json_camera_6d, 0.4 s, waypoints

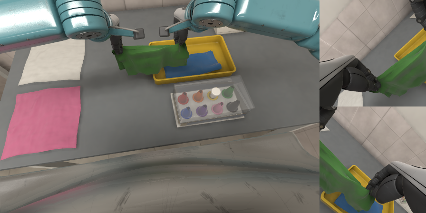R 61 -195 475, 0 38 93, -14 -92 38, 0, tips 11 51 120, 22 51 124, 4 62 124. L -125 -172 465, -1 38 92, 14 92 -38, 0, tips 11 -45 125, 21 -44 123, 3 -57 126. Base. Head -9 66. Camera 546, 0 -41 -91
{"right": {"position": [0.061, -0.195, 0.475], "rotation": [-0.990, 0.129, -0.058, -0.141, -0.916, 0.375], "gripper": 0.000, "thumb": [0.011, 0.051, 0.120], "index": [0.022, 0.051, 0.124], "middle": [0.004, 0.062, 0.124]}, "left": {"position": [-0.125, -0.172, 0.465], "rotation": [0.990, -0.126, 0.063, 0.140, 0.916, -0.376], "gripper": 0.000, "thumb": [0.011, -0.045, 0.125], "index": [0.021, -0.044, 0.123], "middle": [0.003, -0.057, 0.126]}, "base": [0.000, 0.000, 0.000], "head": [-0.150, 1.149]}

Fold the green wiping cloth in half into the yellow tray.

{"right": {"position": [0.108, -0.200, 0.478], "rotation": [-0.990, 0.129, -0.056, -0.140, -0.916, 0.377], "gripper": 0.000, "thumb": [0.018, 0.070, 0.109], "index": [0.020, 0.037, 0.117], "middle": [0.005, 0.054, 0.121]}, "left": {"position": [-0.080, -0.177, 0.467], "rotation": [0.990, -0.126, 0.062, 0.140, 0.916, -0.375], "gripper": 0.000, "thumb": [0.019, -0.079, 0.108], "index": [0.018, -0.026, 0.113], "middle": [0.005, -0.042, 0.119]}, "base": [0.000, 0.000, 0.000], "head": [-0.151, 1.149]}
